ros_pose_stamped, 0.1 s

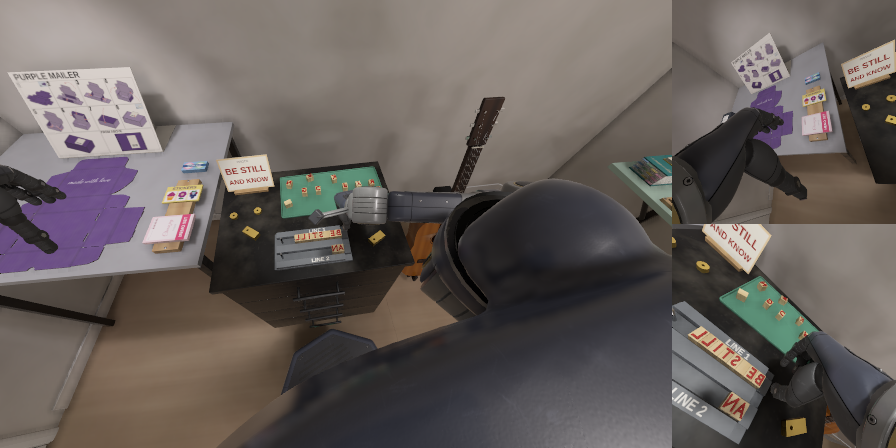R 397 -241 898, -1 0 -100, 96 -27 -1, 17, tips 15 24 125, 16 70 126, 7 44 74, -10 40 66, -22 39 59. L 511 264 1141, 0 0 -100, -100 0 0, 96, tips 15 12 123, 21 -106 124, 4 -106 125, -13 -107 122, -28 -104 102. Base. Head -31 57. Camera 93 -36 1447, 47 -28 -84, -51 -86 0
right_pose: {position: {x: 0.3973, y: -0.2406, z: 0.8983}, orientation: {x: -0.797, y: -0.604, z: 0.004, w: 0.001}}
right_gripper: {position: 0.0174}
right_thumb: {thumb_x: 0.0148, thumb_y: 0.0244, thumb_z: 0.1247}
right_index: {index_x: 0.0156, index_y: 0.0700, index_z: 0.1259}
right_middle: {middle_x: 0.0067, middle_y: 0.0438, middle_z: 0.0737}
right_ring: {ring_x: -0.0099, ring_y: 0.0405, ring_z: 0.0657}
right_little: {little_x: -0.0217, little_y: 0.0389, little_z: 0.0592}
left_pose: {position: {x: 0.5110, y: 0.2637, z: 1.1413}, orientation: {x: 0.707, y: -0.707, z: -0.001, w: 0.001}}
left_gripper: {position: 0.0960}
left_thumb: {thumb_x: 0.0151, thumb_y: 0.0120, thumb_z: 0.1231}
left_index: {index_x: 0.0211, index_y: -0.1057, index_z: 0.1242}
left_middle: {middle_x: 0.0040, middle_y: -0.1062, middle_z: 0.1253}
left_ring: {ring_x: -0.0125, ring_y: -0.1069, ring_z: 0.1215}
left_little: {little_x: -0.0281, little_y: -0.1044, little_z: 0.1022}
base: {forward: 0.0000, left: 0.0000, turn_left: 0.000}
head: {pan: -0.534, tilt: 0.996}

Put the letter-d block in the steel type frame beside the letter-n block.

right_pose: {position: {x: 0.4296, y: -0.2787, z: 0.8955}, orientation: {x: -0.769, y: -0.640, z: 0.000, w: 0.003}}
right_thumb: {thumb_x: 0.0149, thumb_y: 0.0246, thumb_z: 0.1248}
right_index: {index_x: 0.0156, index_y: 0.0704, index_z: 0.1260}
right_middle: {middle_x: 0.0067, middle_y: 0.0439, middle_z: 0.0738}
right_ring: {ring_x: -0.0100, ring_y: 0.0406, ring_z: 0.0654}
right_little: {little_x: -0.0215, little_y: 0.0390, little_z: 0.0593}
left_pose: {position: {x: 0.5110, y: 0.2635, z: 1.1414}, orientation: {x: 0.707, y: -0.707, z: -0.001, w: 0.001}}
base: {forward: 0.0000, left: 0.0002, turn_left: 0.000}
